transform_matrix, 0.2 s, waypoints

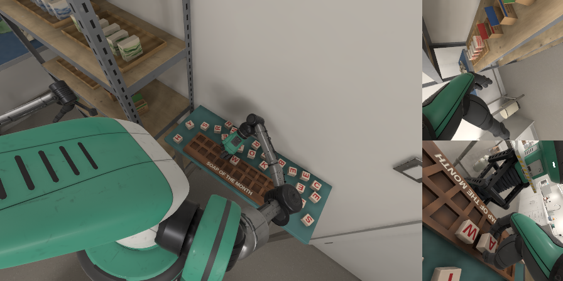R 430 -143 54, 10 31 -95, -96 29 -1, 31, tips 15 22 124, 24 68 125, 7 68 125, -10 42 56, -22 42 51. L 266 546 220, -43 57 -70, -90 -35 27, 96, tips 15 12 123, 21 -106 124, 4 -106 125, -13 -107 122, -28 -104 102. Base. Camera -17 -186 879, 50 14 -85, 35 -94 5
right matrix: -0.275 -0.956 0.101 0.430 -0.906 0.293 0.306 -0.143 -0.322 -0.007 -0.947 0.054; gripper: 0.031; thumb: 0.015 0.022 0.124; index: 0.024 0.068 0.125; middle: 0.007 0.068 0.125; ring: -0.010 0.042 0.056; little: -0.022 0.042 0.051
left matrix: 0.087 -0.898 -0.432 0.266 -0.741 -0.348 0.575 0.546 -0.666 0.270 -0.695 0.220; gripper: 0.096; thumb: 0.015 0.012 0.123; index: 0.021 -0.106 0.124; middle: 0.004 -0.106 0.125; ring: -0.013 -0.107 0.122; little: -0.028 -0.104 0.102
base: 0.000 0.000 0.000

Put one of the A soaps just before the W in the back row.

right matrix: -0.235 -0.968 0.087 0.430 -0.917 0.251 0.310 -0.144 -0.322 -0.007 -0.947 0.050; gripper: 0.016; thumb: 0.016 0.037 0.121; index: 0.023 0.062 0.124; middle: 0.006 0.060 0.123; little: -0.021 0.041 0.051
